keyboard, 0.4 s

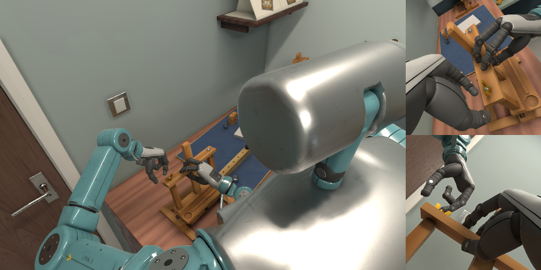R -99 643 572, -83 36 43, -29 -93 21, 8, tips 12 35 124, 27 58 125, 0 58 125. L -180 612 531, 9 98 -20, -51 -13 -85, 17, tips 15 -24 125, 15 -69 125, 6 -43 74. Base. Camera 1696, -4 64 77, 100 6 0

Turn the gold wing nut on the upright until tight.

R> x8 index -1 -1 -1 middle 0 -1 -1 L> d4 f8 x1
